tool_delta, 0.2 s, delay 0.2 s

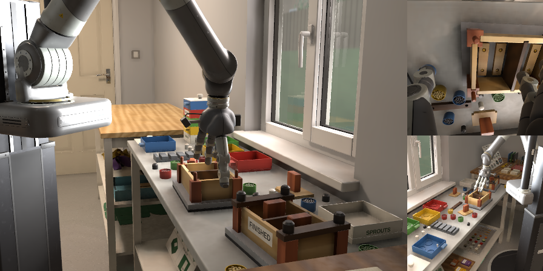R 36 299 1113, -2 100 10, -24 -10 97, 148, tips 0 -85 179, 30 111 168, 0 87 180, -30 110 168. Base. Camera 1176, 0 18 98, 100 0 0

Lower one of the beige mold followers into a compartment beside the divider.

R500504501500500500501t500500497i500513489m500495498r500514489 B500500500
